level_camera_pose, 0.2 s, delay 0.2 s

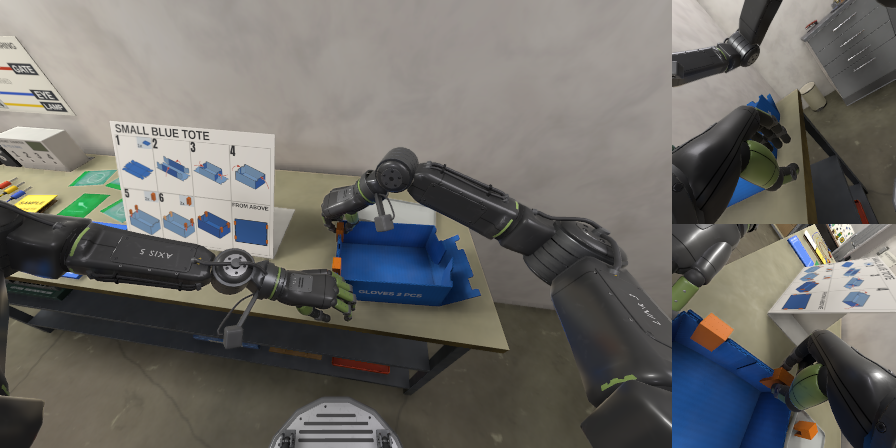R 7 431 400, 1 98 19, -99 -1 11, 5, tips 15 31 124, 16 56 125, 7 45 63, -10 43 56, -22 42 50. L 0 478 203, 42 91 -1, -91 42 1, 31, tips 15 -24 124, 21 -69 125, 4 -70 125, -13 -70 121, -27 -72 110. Base. Head 0 46. Camera 521, 0 72 70, 100 0 0
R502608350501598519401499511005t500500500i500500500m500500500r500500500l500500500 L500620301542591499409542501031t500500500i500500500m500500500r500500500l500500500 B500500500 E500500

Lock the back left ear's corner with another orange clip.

R502608350502598519401499511008t500497500i500504500r500499501l501500500 L500620301542591498409542501052t500511500i500489500m500489500r500489500l499488500
